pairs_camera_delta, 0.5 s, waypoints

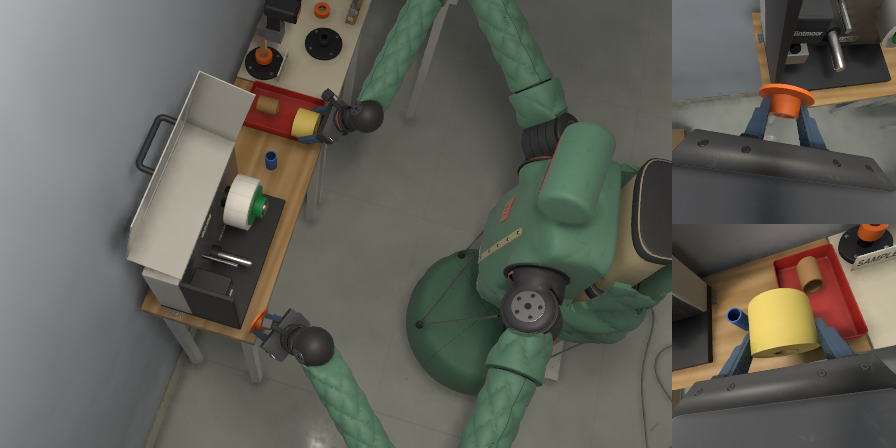R -74 -268 1916, -73 4 68, 31 -87 38, 80. L -170 242 1654, -59 -10 80, 59 -74 34, 37. Base. Camera 1768, 6 -37 -93

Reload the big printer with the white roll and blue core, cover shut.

R: position x=+0 y=-63 z=+34 rotation rx=+0.5 ry=-1.2 rz=-0.9 grip=-7 | L: position x=+0 y=+0 z=+0 grip=-10 | base forward=+0 left=+0 turn_left=+0.0
